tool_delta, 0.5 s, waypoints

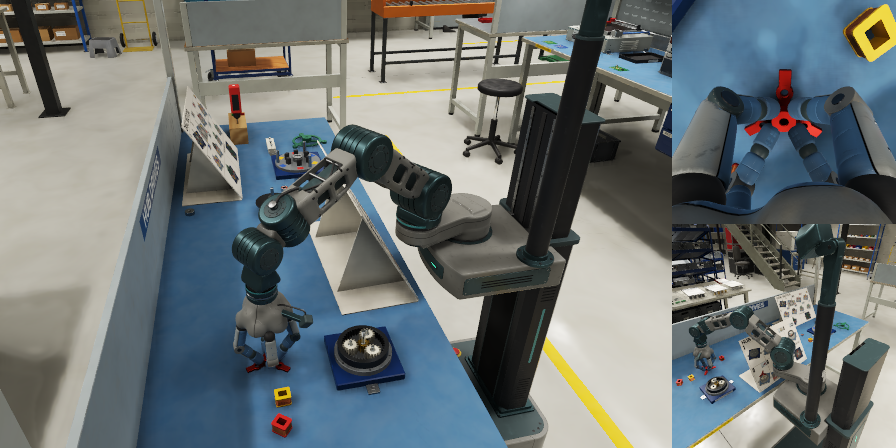R -142 775 737, 0 100 0, -96 0 -29, 20, tips 0 -19 156, 19 0 156, 0 20 155, -20 0 155. Base. Camera 1656, 0 53 85, 100 0 0

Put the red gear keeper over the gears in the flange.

R503490440481509503485t500511495i483500491m500483492r515500493 B500500500
